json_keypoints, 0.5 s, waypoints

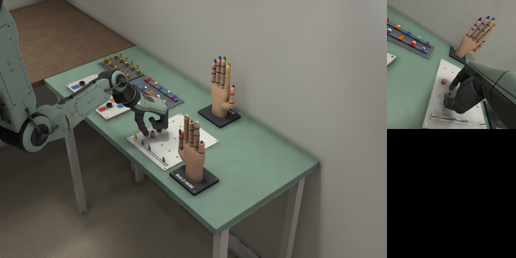R 506 235 28, 0 0 -100, 100 0 0, 13, tips 20 33 149, 21 79 150, 8 52 90, -13 48 80. Base. Camera 74 -1067 1066, 32 73 -60, 91 -41 0
{"arm": {"points": [505.8, 235.2, 147.6, 489.6, 235.4, 27.6, 522.6, 235.3, 27.6], "thumb": [19.7, 33.5, 148.6], "index": [20.6, 79.0, 149.6], "middle": [8.3, 52.1, 89.7], "ring": [-13.4, 48.4, 80.1]}, "base": [0.0, 0.0, 0.000]}

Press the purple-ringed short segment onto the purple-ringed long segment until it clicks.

{"arm": {"points": [505.3, 234.5, 140.2, 491.9, 234.7, 20.1, 519.7, 234.7, 20.2], "thumb": [19.7, 37.5, 148.6], "index": [20.6, 76.0, 149.6], "middle": [8.3, 52.1, 89.8], "ring": [-13.4, 48.4, 80.2]}, "base": [0.0, 0.0, -0.001]}
